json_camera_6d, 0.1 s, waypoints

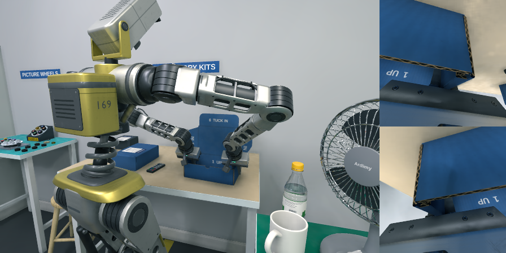R 221 208 967, 25 71 66, -92 -4 39, 9. L 15 193 1057, 22 71 67, -92 -8 39, 9. Base. Camera 415, -1 -98 -19
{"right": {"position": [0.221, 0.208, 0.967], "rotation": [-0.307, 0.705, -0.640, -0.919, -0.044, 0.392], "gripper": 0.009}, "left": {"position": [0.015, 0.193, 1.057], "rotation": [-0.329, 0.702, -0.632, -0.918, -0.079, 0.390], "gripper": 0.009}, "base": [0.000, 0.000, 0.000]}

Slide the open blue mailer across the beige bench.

{"right": {"position": [0.211, 0.206, 1.012], "rotation": [-0.338, 0.711, -0.616, -0.889, -0.028, 0.456], "gripper": 0.006}, "left": {"position": [0.000, 0.182, 1.114], "rotation": [-0.364, 0.707, -0.606, -0.901, -0.102, 0.422], "gripper": 0.006}, "base": [0.000, 0.000, 0.000]}
